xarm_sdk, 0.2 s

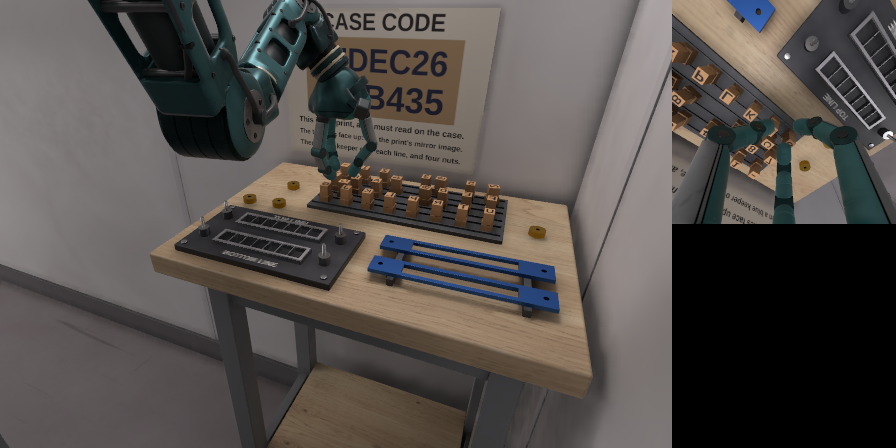R 464 148 93, -1 0 -100, -57 82 0, 27, tips 0 -22 153, 19 11 153, -19 11 153. Base. Camera 0 -308 354, 61 62 -50, 70 -71 -1
arm.set_servo_cartesian([463.9, 148.0, 93.3, 180.0, -0.4, -145.0])
arm.set_gripper_position(157)
arm.move_thumb(0.0, -22.1, 152.6)
arm.move_index(18.9, 10.9, 152.5)
arm.move_middle(-19.0, 11.0, 152.7)
base.move(0.0, 0.0, 0.0)

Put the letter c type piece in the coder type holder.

arm.set_servo_cartesian([500.7, 172.0, 79.3, 179.9, -0.2, -155.3])
arm.set_gripper_position(158)
arm.move_thumb(0.0, -21.6, 152.6)
arm.move_index(18.2, 10.8, 153.0)
arm.move_middle(-18.1, 10.7, 153.0)
